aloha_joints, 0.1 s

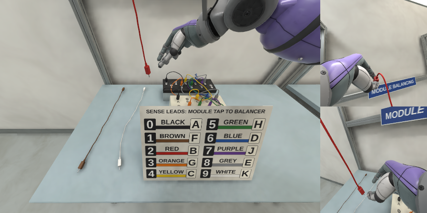R joints 121 47 -80 116 -100 55 -95, 491 -3 366, -6 64 -76, 100 9 0, 16, tips 15 25 124, 15 68 125, 6 44 74, -10 40 66. L joints 152 32 -58 62 86 -68 41, 519 108 801, 49 -64 -59, -76 0 -64, 2, tips 15 -34 124, 16 -57 125, 6 -45 62, -10 -43 56. Torso joints 471. Base. Head 0 46. Camera 147 0 511, 70 0 -72, 0 -100 0
[2.655, 0.554, -1.013, 1.089, 1.505, -1.183, 0.722, 0.02, 0.015, -0.034, 0.124, 0.016, -0.057, 0.125, 0.006, -0.045, 0.062, -0.010, -0.043, 0.056, 2.117, 0.826, -1.398, 2.018, -1.744, 0.963, -1.666, 0.16, 0.015, 0.025, 0.124, 0.015, 0.068, 0.125, 0.006, 0.044, 0.074, -0.010, 0.040, 0.066, 0.471, 0.000, 0.000, 0.000, 0.001, 0.799]

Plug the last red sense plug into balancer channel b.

[2.655, 0.554, -1.013, 1.088, 1.505, -1.183, 0.721, 0.00, 0.017, -0.048, 0.120, 0.019, -0.044, 0.120, 0.006, -0.045, 0.062, -0.010, -0.043, 0.056, 2.117, 0.826, -1.398, 2.018, -1.744, 0.963, -1.666, 0.17, 0.015, 0.025, 0.124, 0.015, 0.069, 0.125, 0.006, 0.043, 0.073, -0.010, 0.040, 0.065, 0.471, 0.000, 0.000, 0.000, 0.001, 0.799]
